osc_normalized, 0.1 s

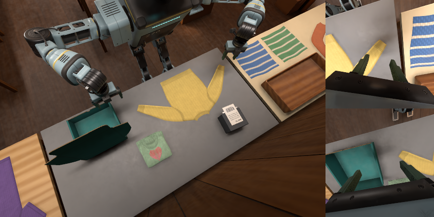R 390 -446 196, 0 0 -100, 0 100 0, 110. L 438 308 134, 1 0 -100, 45 89 0, 59. Base. Camera 783 -379 956, -28 18 -94, 49 87 2

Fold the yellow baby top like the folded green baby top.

[0.000, 0.000, 0.000, 0.000, 0.000, 0.000, -1.00, -0.002, 0.006, -0.062, 0.000, -0.001, -0.091, 0.09, 0.000, 0.000, 0.000]
